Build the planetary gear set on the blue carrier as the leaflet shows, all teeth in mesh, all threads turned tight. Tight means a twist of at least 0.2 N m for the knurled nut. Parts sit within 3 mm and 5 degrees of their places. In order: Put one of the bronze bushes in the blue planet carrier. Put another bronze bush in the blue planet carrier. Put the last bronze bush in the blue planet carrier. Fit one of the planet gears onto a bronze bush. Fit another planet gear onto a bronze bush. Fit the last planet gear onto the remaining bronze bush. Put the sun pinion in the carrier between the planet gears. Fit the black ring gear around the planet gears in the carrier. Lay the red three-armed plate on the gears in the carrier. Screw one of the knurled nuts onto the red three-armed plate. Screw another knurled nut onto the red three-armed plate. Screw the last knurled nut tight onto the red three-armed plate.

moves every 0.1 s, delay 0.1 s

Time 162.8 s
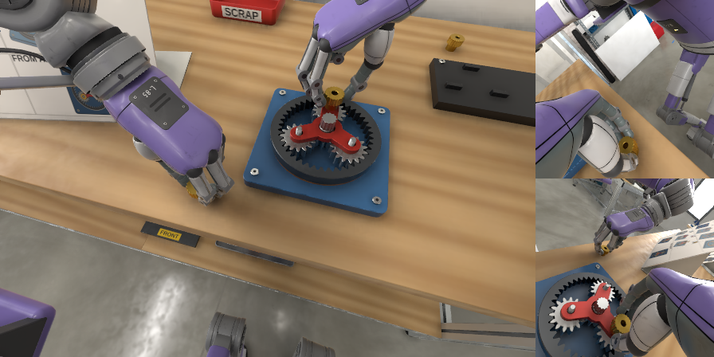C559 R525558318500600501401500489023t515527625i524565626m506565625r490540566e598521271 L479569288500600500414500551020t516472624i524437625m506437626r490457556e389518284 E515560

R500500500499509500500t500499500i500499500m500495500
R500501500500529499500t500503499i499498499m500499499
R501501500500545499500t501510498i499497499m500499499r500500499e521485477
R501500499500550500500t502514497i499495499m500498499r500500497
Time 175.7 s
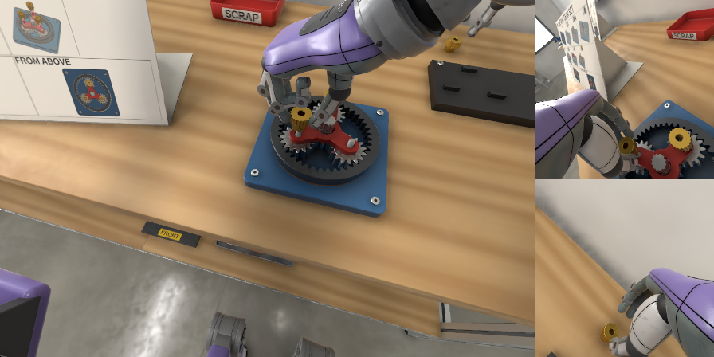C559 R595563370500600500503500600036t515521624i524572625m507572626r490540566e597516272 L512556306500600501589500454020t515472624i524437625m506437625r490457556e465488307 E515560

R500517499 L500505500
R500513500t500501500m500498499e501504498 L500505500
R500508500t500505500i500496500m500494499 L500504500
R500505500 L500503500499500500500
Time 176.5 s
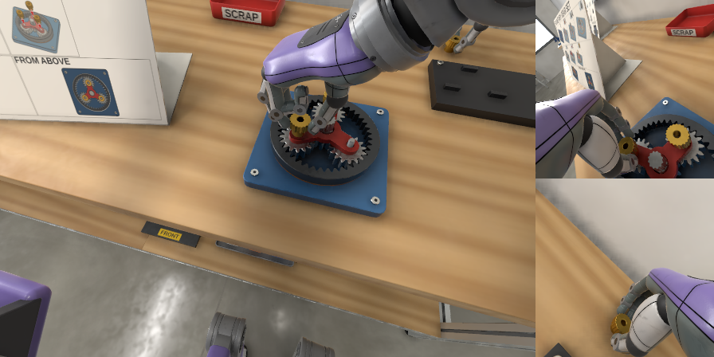C559 R595570370500600500503500600023t515527624i524566625m507565625r490540566e597518272 L512558306500600500589500454020t515472624i524438625m506437625r490457556e466489307 E515560

Rt500501500i499500500m499500500
Rt500506499i500499500m499499499r500500499
Rt501510497i499497499m500497498r500500497 Lt501488497m500504499
Rt501511497i500495499m500495498
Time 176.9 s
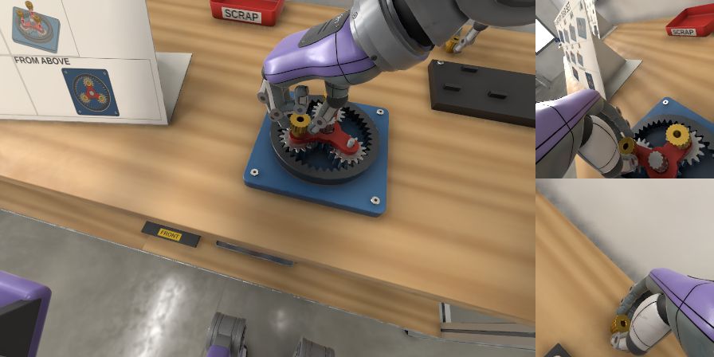C559 R595570370500600500503500600022t515528624i524566626m506564625r490540565e597518272 L512558306500600500589500454020t515472624i524438625m506437625r490457556e466489307 E515560

Rt500511497i499493498m500494498r500500497 L500500500500501500500
Rr500500497 L500500500500516500500e494495499
L499500500500537500500
Rr500500497 L499500500500550499500
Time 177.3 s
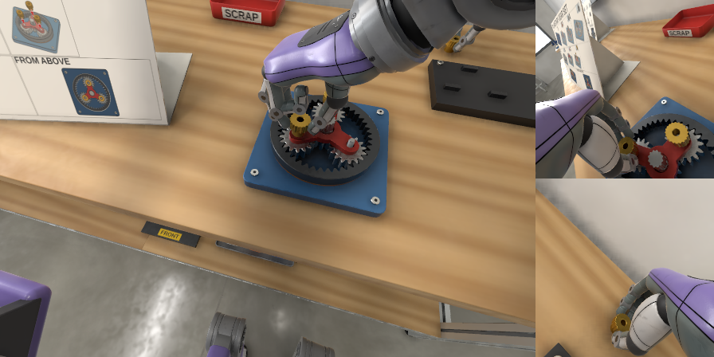C559 R595570370500600500503500600020t515529624i524565625m506564625r490540561e597518272 L512558306500600500580500440020t515472624i524438625m506437625r490457556e463488307 E515560

L499501500500553499500e465499502
Rr500501497 L499500500500554500500
L500500499500555500500e451515505
L499501500500555500500
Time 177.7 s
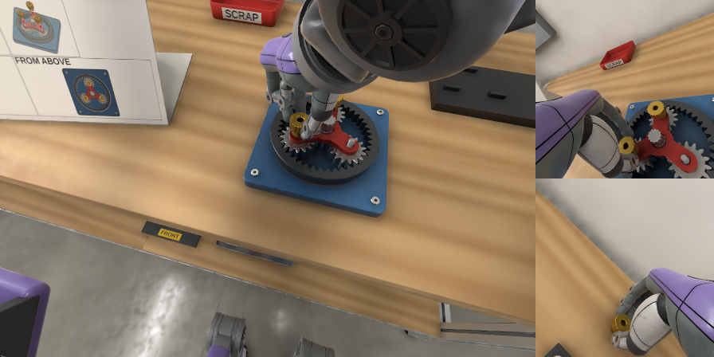C559 R595570370500600500503500600020t515529624i523565625m506564625r490541557e597518272 L512558306500600500516500401020t516472624i524437625m506438625r490457556e447490309 E515560

Rr500501499 L499501500500555500500
L499500500500554500500
L499500500499555499500
L499500500499553499500
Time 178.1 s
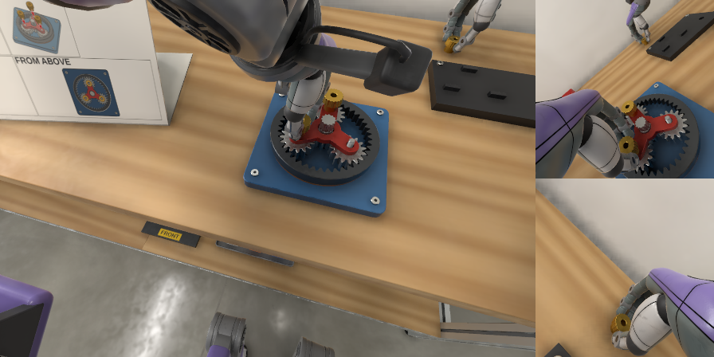C559 R595570370500600500503500600020t515529624i523565625m506564625r490542556e597518272 L512558306499600500441499419020t517472624i524437625m506437626r490457556e423501307 E515560

L499501500499550499500e467519489
L499501500499547499500
L499500500499546499500
L499500501499545499500e500525506
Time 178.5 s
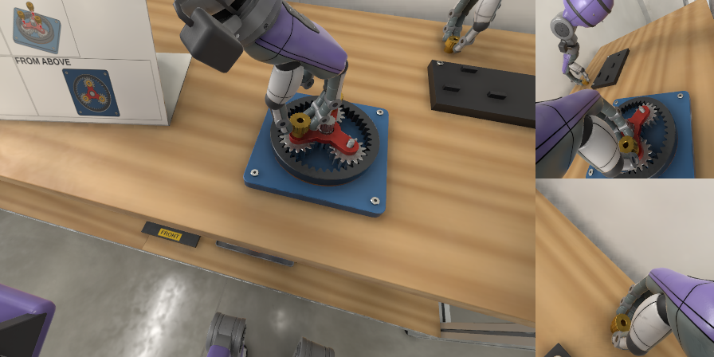C559 R595570370500600500503500600020t515529624i523565625m506564625r490542556e597518272 L512558306499600500402499479020t516471624i524436626m506436626r490457556e414508305 E515560

L499501501499547500500
L499501500499551500500
L500500500499552500500
L500500500499551500500t498492498i499507498
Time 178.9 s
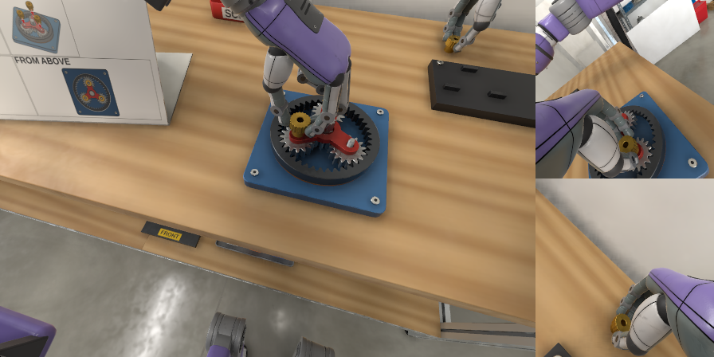C559 R595570370500600500503500600020t515529624i523565625m506564625r490542556e597518272 L512558306500600500412500547020t516470624i524436626m506436626r490457556e422518310 E515560

L500500500499535500500t500497499i500503499m500502499e527506511
L499500500500512500500t501500500i500499500m500499500
L499500500501483501500t501501500i500498500
L499501500500459501500t500501500i500498500m500498500
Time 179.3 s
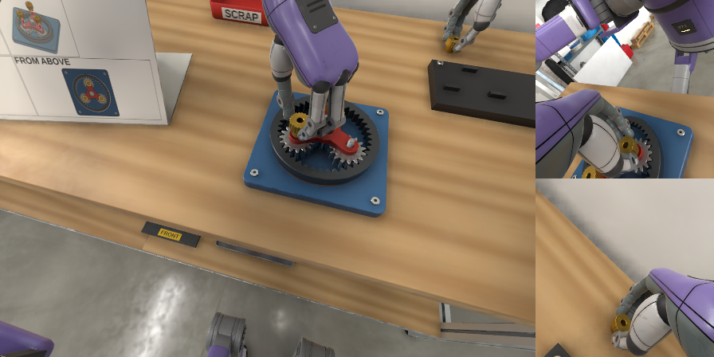C559 R595570370500600500503500600020t515529624i523565625m506564625r490542556e597518272 L512558306500600500435500576022t516472624i524435626m506435626r490457556e426519312 E515560

L499500500500449500500t500502500i500498500m500498500e465486483
L500500500500446499500t500503500i500497500m500497500
L501499500500449499500t500502500i500497500
L500499499500452499500
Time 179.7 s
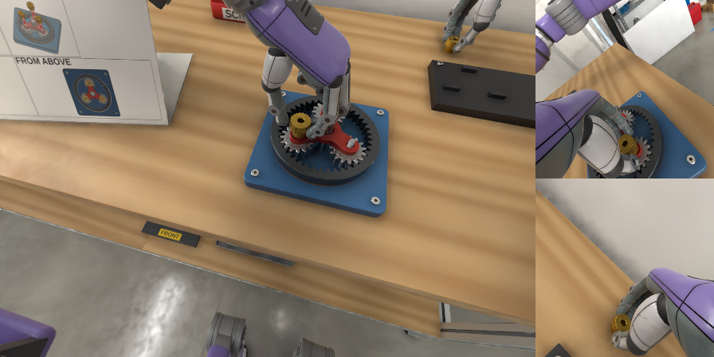C559 R595570370500600500503500600020t515529624i523565625m506564625r490542556e598518272 L512559306499600500401499514028t516474624i524431626m506431626r490457556e415513306 E515560

L500499499500453499500m500499499r500502505
L501499499501454499500t499501500r500503506e509493504
L501499500501452500500r500502507
L501500500500450500500i500501500r500501505
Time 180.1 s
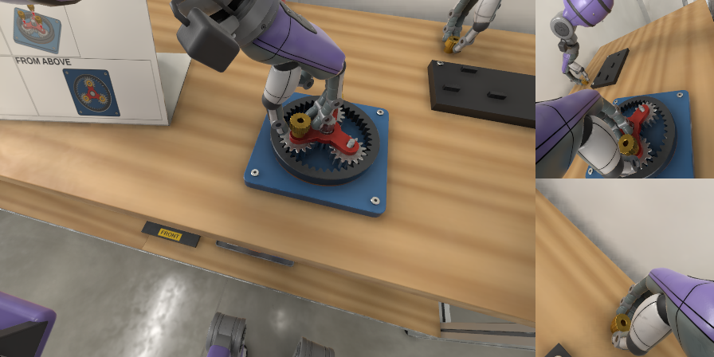C559 R595570370500600500503500600020t515529624i523565625m506564625r490542556e598518272 L512558306499600500415499448030t516475624i524430626m506430625r490460561e418508307 E515560

L501500500500447500500m500501500r500500504
L501500500500444500500
L501499500501444500500e562482511
L500500499501445501500e561474502
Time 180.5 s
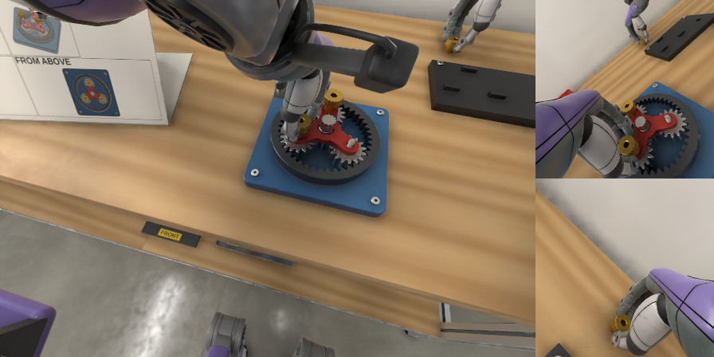C559 R595570370500600500503500600020t515529624i523565625m506564625r490542556e597518272 L512558306501600499475499403030t515475624i524431626m506431625r490460566e439502312 E515560

L500500499500444502500e558471495
L500500500500445502500e550470489
L500500500500446501500e542478488
L500499499500445501500e534486490
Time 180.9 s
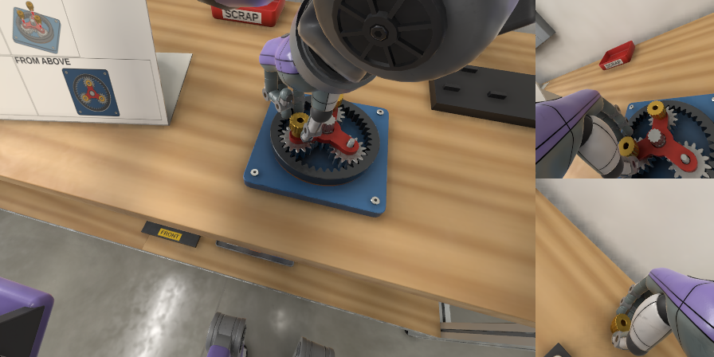C559 R595570370500600500503500600020t515529624i523565625m506564625r490542556e597518272 L512558306501600500544499410030t515475624i524431626m506431625r490460566e456493310 E515560

L500500499499450501500t500498500i500505500m500503500e526486489
L500500500500469501500t500496500i500506500m500505500e516486490
L500500500500489500500i500507499m500505500
Lt500501500i500507499m500505500
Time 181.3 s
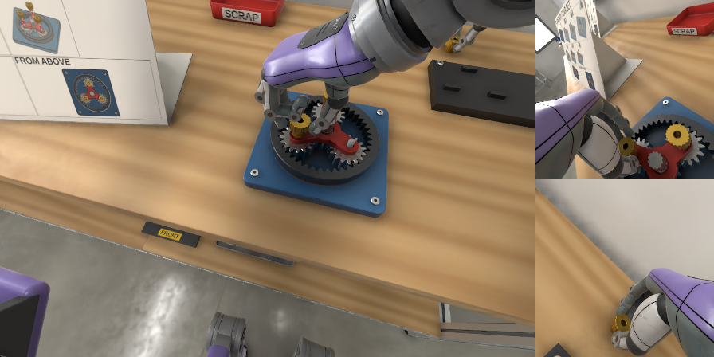C559 R595570370500600500503500600020t515529624i523565625m506564625r490542556e597518272 L512558306500600500591500458024t515474624i524436626m506435625r490460566e467486305 E515560

L500501500500506500500i499502500m500505500
L500500500500526500500i499500500m500505500
L500500500500545500500t500496499i499502499m500500499e480493499
L500500500500553499500t500491498i499505498m500502498r500500498
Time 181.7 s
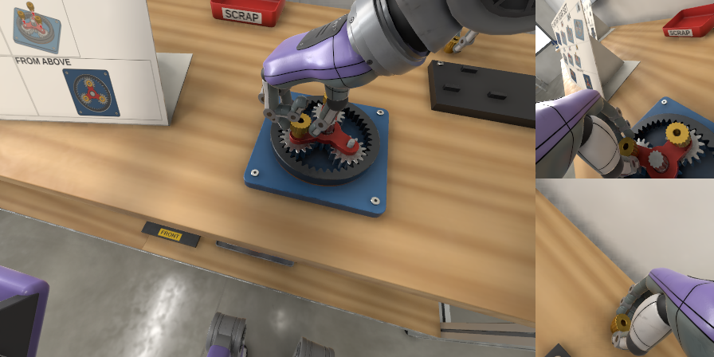C559 R595570370500600500503500600020t515529624i523565625m506564625r490542556e597518272 L512559306500600500578500438022t515475624i524437626m506439626r490460566e463485306 E515560

L501500500500555500500t501488497i499507498m500504497r500500497
L500500500500554500500m500505498r500500497e455517510
L500500499500555500500r500500497e446530513
L500500499499554499500t500490498r500500497
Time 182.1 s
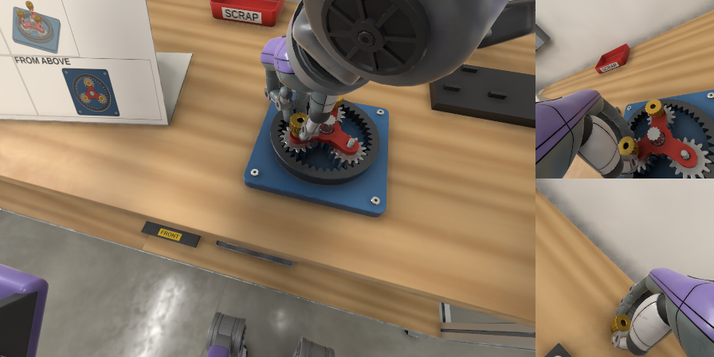C559 R595570370500600500503500600020t515529624i523565625m506564625r490542556e597518272 L512559306499600500519500402020t516473624i524438625m506439625r490460563e451487308 E515560

L500500499499553500500r500500497
L500500499500554500500i499508498r500500497
L499500499500554499500
L499500499499552499500r500499498
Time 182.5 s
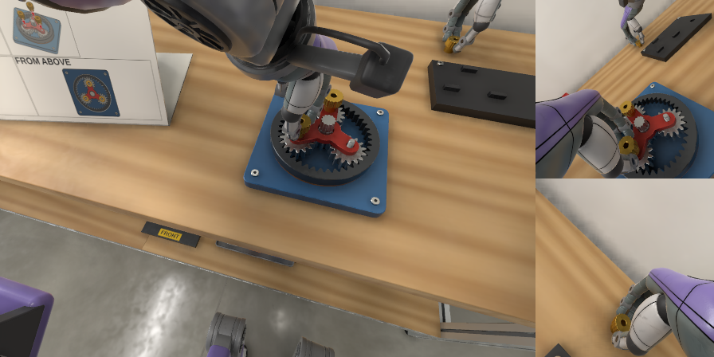C559 R595570370500600500503500600020t515529624i523565625m506564625r490542556e597518272 L512559306499600500435500424020t515472624i524437626m506438625r490460559e421503307 E515560

L499500499499546500500e473517491
L499500500499546500500
L499500500499545499500t500492498i498509497r500499499
L499500500498546500500e505530508
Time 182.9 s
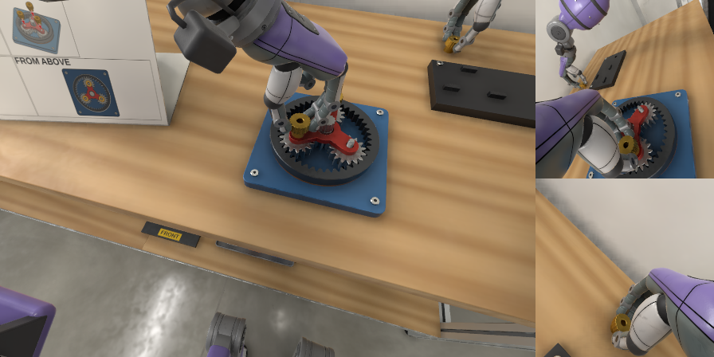C559 R595570370500600500503500600020t515529624i523565625m506564625r490542556e597518272 L512559306499600501403499475020t515472624i524437626m506437625r490459557e414508305 E515560

L499500500499550501500
L499500500498554500500r499499499
L499500500498556500500
L499500500499547500500
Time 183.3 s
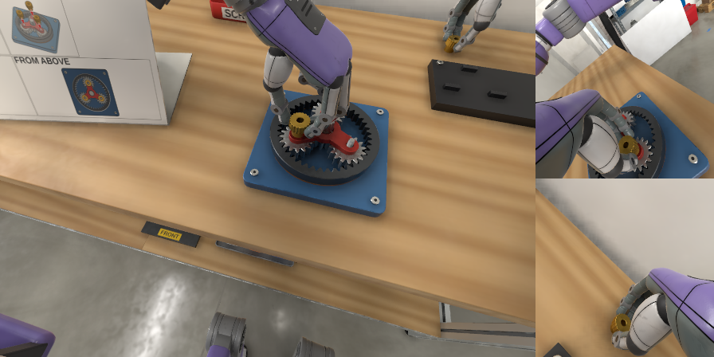C559 R595570370500600500503500600020t515529624i523565625m506564625r490542556e597518272 L512558306501600501415500553020t515471624i524437626m506437625r490457556e423520311 E515560

L499499500499527501500
hold
L499500500499501501500
hold
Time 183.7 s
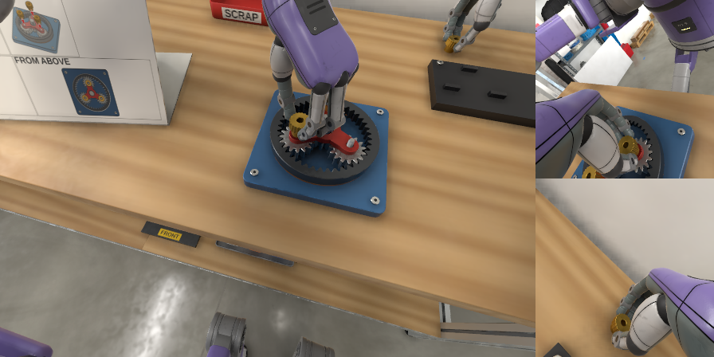C559 R595570370500600500503500600020t515529624i523565625m506564625r490542556e597518272 L512558306501600500438500578020t515471624i524437626m506437625r489457556e429522313 E515560

hold
Lt501495499i499506499m500504499
L498499500499497501500t500499500i500501500m500501500
L498499500500479501500t500501500i500499500m500499500
L499500500500458501500t500501500i500499500m500499500e469490487
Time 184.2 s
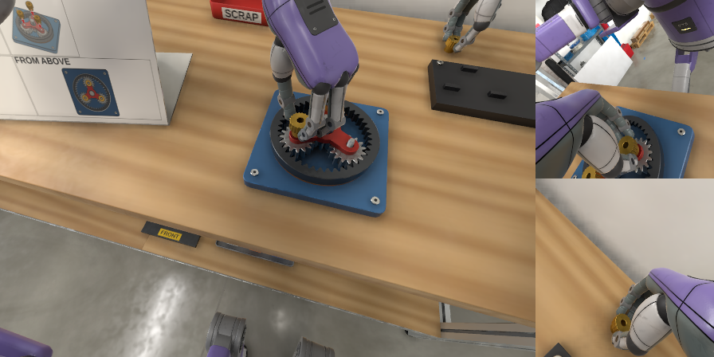C559 R595570370500600500503500600020t515529624i523565625m506564625r490542556e597518272 L512558306501600500435500576021t515472624i524436626m506436626r489457556e426522312 E515560

L499500500499447501500t500502500i500498500m500499500
L500500500499446500500t500503500i500498499m500499499
L500500500499449500500i499498499m500499499e480482487
L500499499499450499500t500501500i499498499m500498499
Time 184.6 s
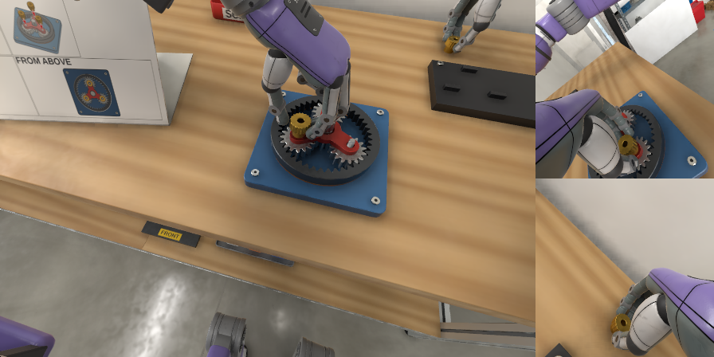C559 R595570370500600500503500600020t515529624i523565625m506564625r490542556e598518272 L512559306499600501401499512027t515475624i524433626m506433625r489457556e414515306 E515560

L500499499499452499500m500499500
L500500500500451500500i500499500m500499500r500500501e512493506
L501500500500451500500i500499500m500499500r500501505
L501500500500448500500
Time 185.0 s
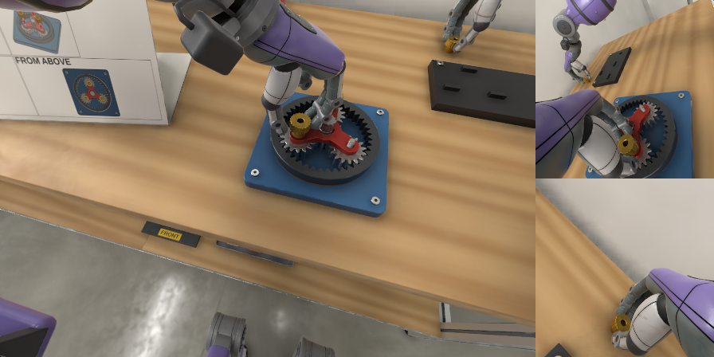C559 R595570370500600500503500600020t515529624i523565625m506564625r490542556e598518272 L512559306499600499417499445029t514475624i524431625m506432625r489457556e418511308 E515560

L501499500500447500500m500499500r501501505
L501499501501446501500r501501505e559473512
L501500501501445501500r500501504e562471507
L500500500501443502500t501501500r500501503e562466499
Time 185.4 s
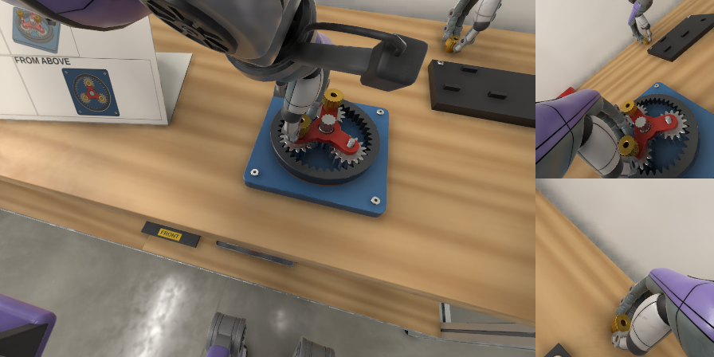C559 R595570370500600500503500600020t515529624i523565625m506564625r490542556e598518272 L512558306501600499479499402030t514475624i524431625m506431625r490459564e440502313 E515560

L500501499500444502500e556468493
L500500500500445502500e549470488
L500500500500444501500
L500499500500445501500e532490492
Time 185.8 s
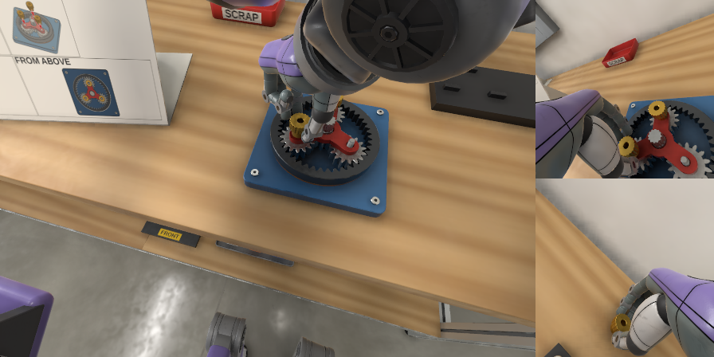C559 R595570370500600500503500600020t515529624i523565625m506564625r490542556e597518272 L512559306501600500556500417031t515476624i524431625m506431625r490460566e460491309 E515560

L500500500500453501500t500497500i500503500m500504500e526482487
L500500500500473501500t500496500i500504500m500505500e515481487
L500500499500491500500i500504500m500505500
Lt500502500i500504500m500505500
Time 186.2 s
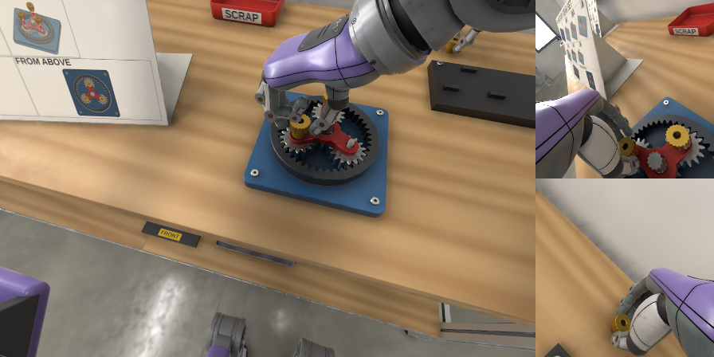C559 R595570370500600500503500600020t515529624i523565625m506564625r490542556e597518272 L512559306500600500591500458025t515474624i524434625m506435625r490460566e467486305 E515560

L500500500500510500500i500504500m500505500
L500500500500530500500i500504500m500501500
L500500500500547500500i500504500
L500500500500554500500t500496500i500501500m500503499e469495501
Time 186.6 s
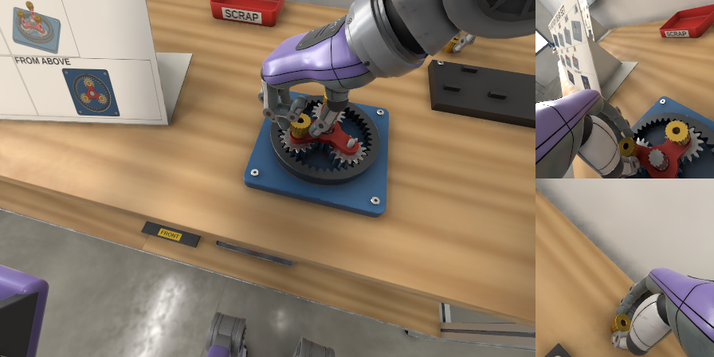C559 R595570370500600500503500600020t515529624i523565625m506564625r490542556e597518272 L512559306500600500575500434024t515476624i524437626m506437626r490460566e463485306 E515560

L501500500499554500500t500492499i499503499m500505498r500500498e461505506
L501500499499555500500t501488498i499505498m500506498r500500497e452519511
L500500499500554499500t500491498r500500497e446533512
L500500499500554499500i499506498r500500497
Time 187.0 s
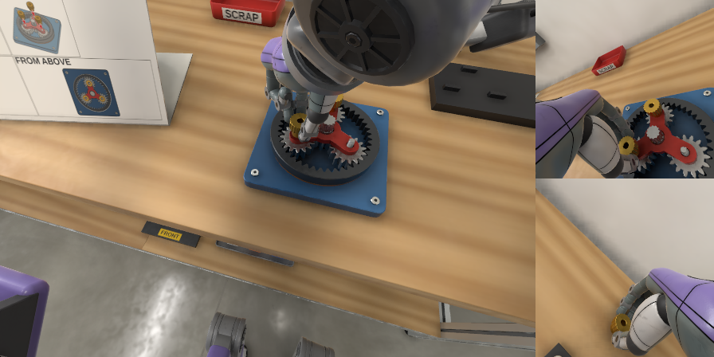C559 R595570370500600500503500600020t515529624i523565625m506564625r490542556e598518272 L512559306499600499505499400020t516472624i524437626m506438625r490460563e444492309 E515560

L500500500500554500500m499506497r500500497
L500500499500555500500r500500497e441524490
L499500499499553499500r500499497
L499500499499550499500
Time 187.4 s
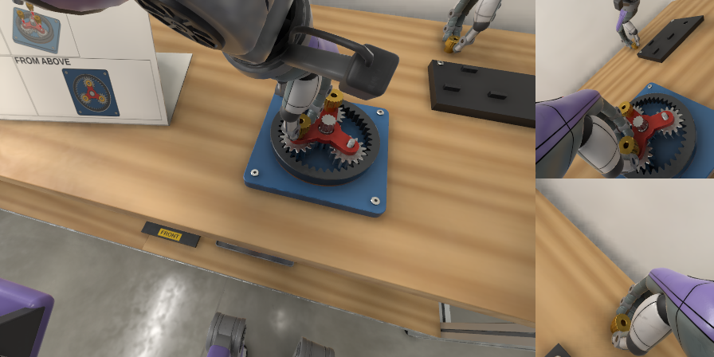C560 R595570370500600500503500600020t515529624i523565625m506564625r490542556e598518272 L512559306499600500433500426020t516472624i524436625m506438625r490460560e420503306 E515560

L499500499499547499500i499507498r500499498
L499500499499546500500e486514496
L499500500499546500500t499494499r500499498
L499500500499547500500e508532510
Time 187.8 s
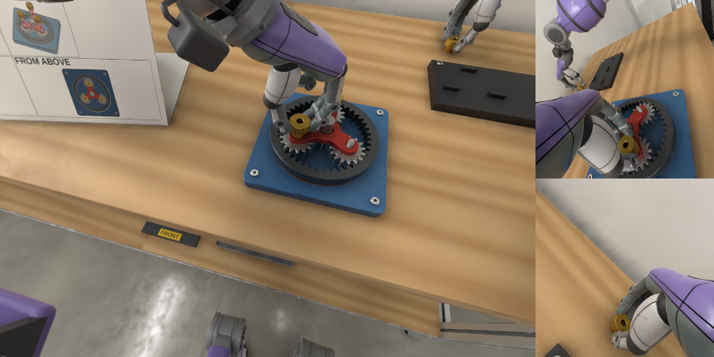C560 R595571370500600500503500600020t515529624i523565625m506564625r490542556e597518272 L512559306499600501401500486020t516471624i524436626m505438625r490458557e414510305 E515560

L499500500499551500500
L499500500498553500500
L499500499498555501500t498495498r500499500
L499500499498544501500t499497499i499504499m500504499
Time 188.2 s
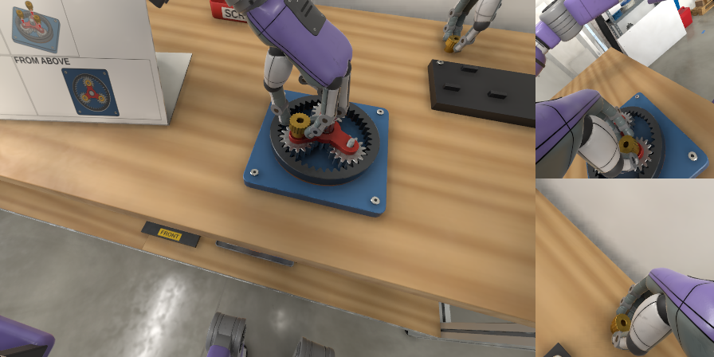C559 R595570370500600500503500600020t515529624i523565625m506564625r490542556e597518272 L512559306501600501417500556020t516471624i524436626m505438625r490458556e424521312 E515560

L499499500499524501500t501500500i500499500m500501500r500501500
L498499500499495501500t501500500m500499500r500501500
L498500500499468501500t500501500i500498500m500498500e475491490
L499500499499451501500t500502500i500498500m500498499
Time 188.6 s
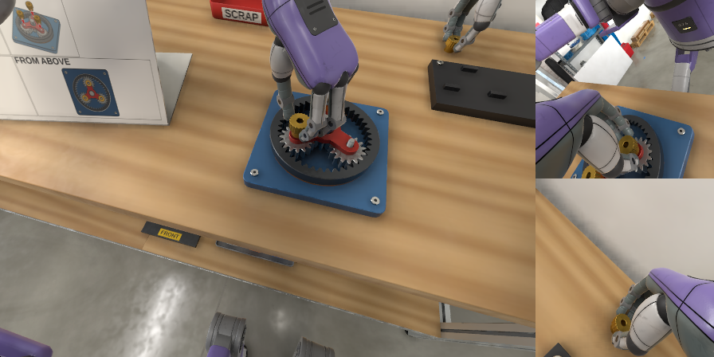C559 R595570370500600500503500600020t515529624i523565625m506564625r490542556e597518272 L512559306500600500429500571023t516472624i524434626m505435626r490458556e424521312 E515560

L500499499500447500500t500503500i500498500m500499499
L500499499499448500500t500502500i500498500m500499499
L500499499499449499500e486482489
L500500499499451499500
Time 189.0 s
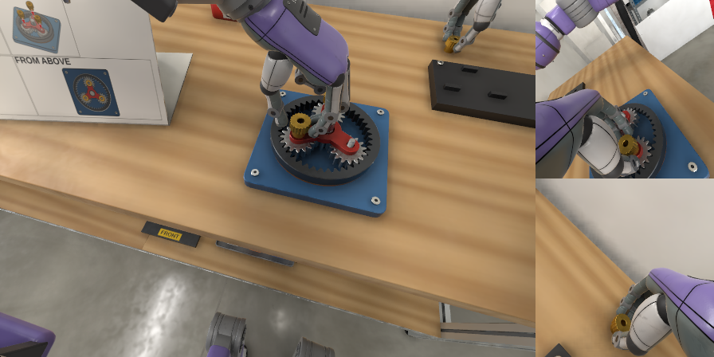C559 R595570370500600500503500600020t515529624i523565625m506564625r490542556e598518272 L512559306499600500400499504028t516475624i524431626m505433625r490458556e414514306 E515560

L500500499500452500500m500498500r500501503
L501500500500453500500t499501500r500501505e518492509
L501500500500450500500m501498500r500501505
L501500500500447500500r500501506
